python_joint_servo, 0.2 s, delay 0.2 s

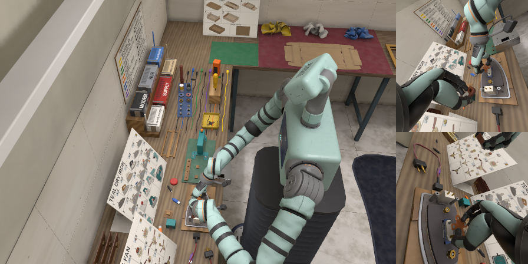R joints 25 12 -53 87 32 -65 33, 394 36 79, 4 -3 -100, 71 71 0, 9, tips 14 23 91, 15 53 92, 5 36 57. L joints 28 59 -47 119 71 -60 24, 386 175 203, 0 0 -100, -65 76 0, 10, tips 13 -27 105, 20 -50 105, 6 -49 106. Torso joints 400. Base. Camera 275 881 1487, 9 -67 -74, -99 -12 -1
right.servo_j([0.435, 0.213, -0.920, 1.521, 0.562, -1.133, 0.569])
right.gripper.move(0.009)
right.move_thumb(0.014, 0.023, 0.091)
right.move_index(0.015, 0.053, 0.092)
right.move_middle(0.005, 0.036, 0.057)
left.servo_j([0.483, 1.030, -0.812, 2.070, 1.232, -1.052, 0.414])
left.gripper.move(0.010)
left.move_thumb(0.013, -0.027, 0.105)
left.move_index(0.020, -0.050, 0.105)
left.move_middle(0.006, -0.049, 0.106)
torso.move(0.400)
base.move(0.000, 0.000, 0.000)

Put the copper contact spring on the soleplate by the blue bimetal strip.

right.servo_j([0.427, 0.206, -0.917, 1.509, 0.541, -1.126, 0.580])
right.gripper.move(0.006)
right.move_thumb(0.014, 0.024, 0.090)
right.move_index(0.016, 0.050, 0.090)
left.gripper.move(0.000)
left.move_thumb(0.014, -0.046, 0.098)
left.move_index(0.019, -0.041, 0.102)
left.move_middle(0.005, -0.040, 0.101)
